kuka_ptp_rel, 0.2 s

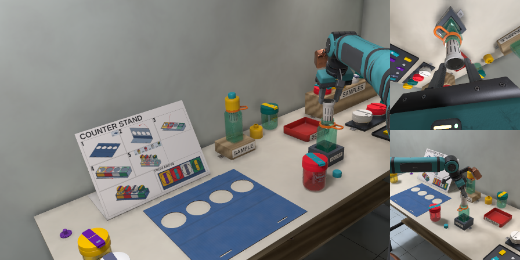R joints 32 1 91 4 67 -10, 653 -350 1045, 33 -14 -93, 39 92 0, 45. Camera -263 613 1534, 83 -38 -41, -46 -88 -10

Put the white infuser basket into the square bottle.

PTP_REL {A1 0.02, A2 0.02, A3 2.93, A4 0.10, A5 -2.94, A6 -0.23}
GRIP(40.0)
